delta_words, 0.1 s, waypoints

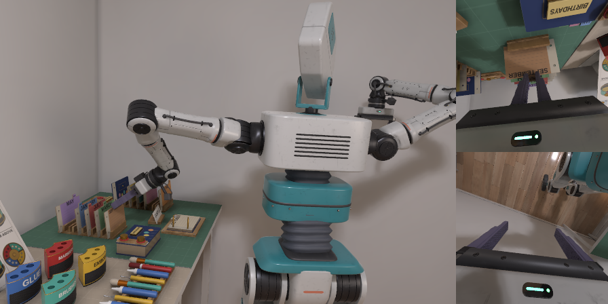R 601 186 1358, 0 100 0, -100 0 -7, 128. L -397 444 1220, -78 61 11, -14 0 -99, 18. Base. Camera 561, 1 17 98, 100 -6 0

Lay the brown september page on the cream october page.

R right 1 L left 2 up 8 tipaway 0 close 18 B500500500
